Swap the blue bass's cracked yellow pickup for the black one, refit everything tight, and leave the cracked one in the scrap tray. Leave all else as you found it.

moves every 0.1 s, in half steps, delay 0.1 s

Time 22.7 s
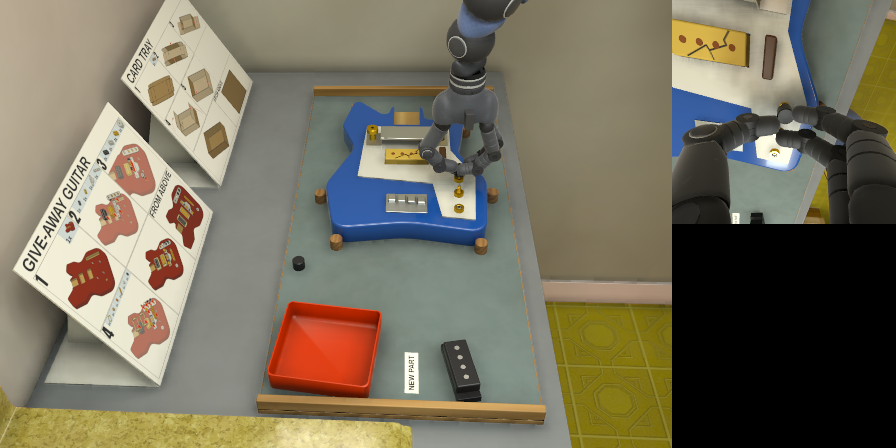C542 R545705518500600500600500502003t500484659i515518662m485501657e636584567

hold
R495482490t500508495i500488494
R483470481m500501500
R458476466500502500500t500507496i500489494m500501501
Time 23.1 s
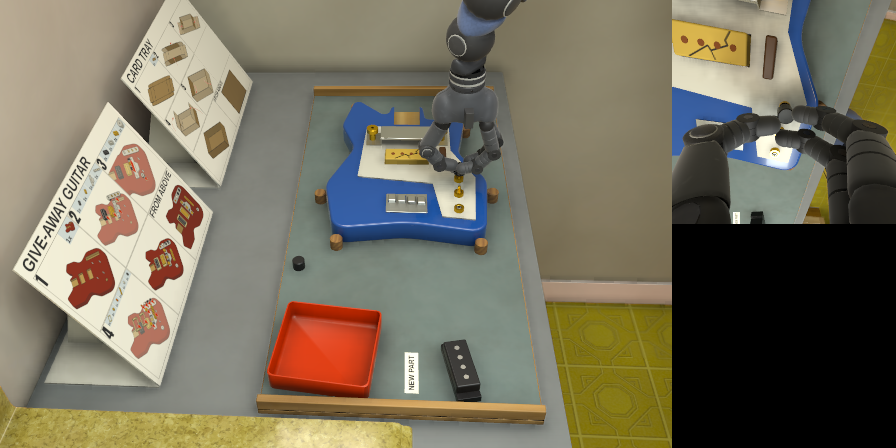C542 R544703517500600500600500502003t500484659i515518662m485500657e634583565

R437490450m500502501e432492462
R423498442500502500500t500506496e419492451
R421498439500504500500
R421498437i500490495
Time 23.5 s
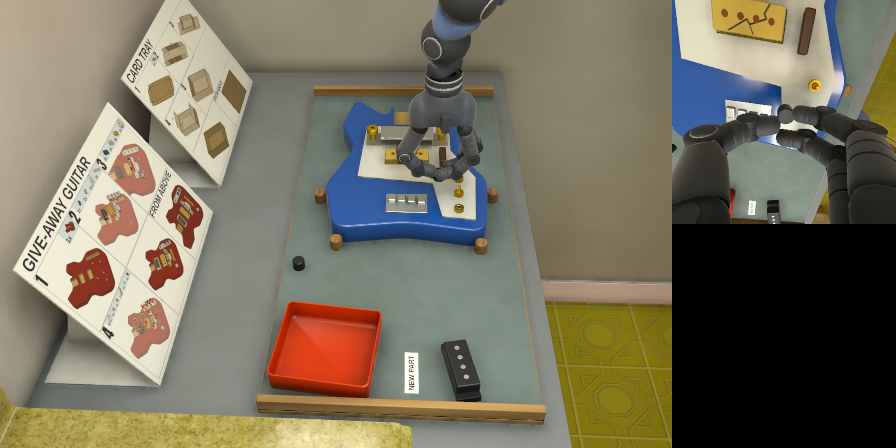C542 R529701506500600500600500500004t500484659i515518662m485502657e618580555

R423498438500502502500
R421496437500502502500e423504444
R419498437500504502500e423504438
R418496435
